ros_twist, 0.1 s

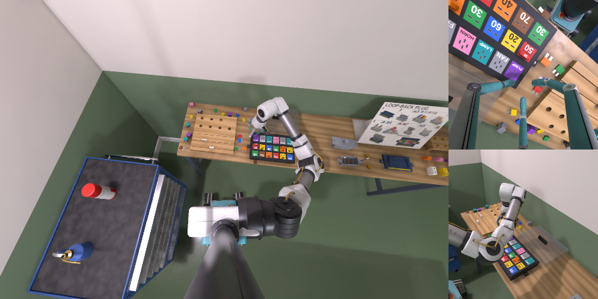R 535 -200 88, 6 9 -99, 6 99 9, 44, tips 0 -29 199, 25 15 199, -24 14 200. Base. Camera 37 -10 1082, 36 0 -93, -1 -100 0

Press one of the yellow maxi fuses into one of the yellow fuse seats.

twist: {linear: {x: 0.188, y: 0.071, z: 0.001}, angular: {x: 0.23, y: -0.09, z: 1.73}}
gripper: {position: 0.044}
thumb: {thumb_x: 0.000, thumb_y: 0.000, thumb_z: 0.000}
index: {index_x: 0.000, index_y: 0.000, index_z: 0.000}
middle: {middle_x: 0.000, middle_y: 0.000, middle_z: 0.000}
cmd_vel: {linear: {x: 0.000, y: 0.000}, angular: {z: 0.00}}
